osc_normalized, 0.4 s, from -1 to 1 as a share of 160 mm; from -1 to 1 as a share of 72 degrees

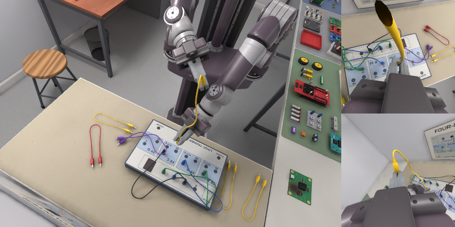R 467 -74 424, 81 52 -26, 40 -82 -41, 2. L 521 -91 171, 48 -40 -78, -64 -77 0, 11. Base. Camera 844 -139 806, -56 -1 -83, -20 97 12

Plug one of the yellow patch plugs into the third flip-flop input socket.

[0.066, -0.015, -0.316, 0.000, 0.000, 0.000, 1.00, -0.055, 0.048, -0.247, -0.007, -0.011, -0.012, 1.00, 0.000, 0.000, 0.000]
